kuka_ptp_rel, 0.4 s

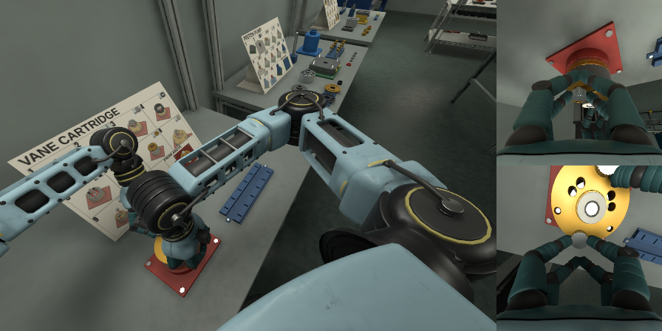R joints 82 26 -90 127 -98 92 -32, 301 -27 114, 0 0 -100, 68 -73 0, 17, tips 19 -16 130, 19 17 130, -19 6 130, -19 -4 131. L joints 82 11 -90 72 -74 101 -34, 412 18 105, -46 5 -88, -11 -99 1, 0, tips 19 5 129, 19 -4 130, -19 -17 131, -19 17 130. Torso joints 678. Base. Camera 117 -45 574, 53 -38 -76, -58 -81 0

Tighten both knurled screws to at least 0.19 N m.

R: GRIP(2.4)
L: PTP_REL {A1 0.71, A2 -3.68, A3 -1.19, A4 -2.64, A5 -1.83, A6 2.68, A7 -9.01}
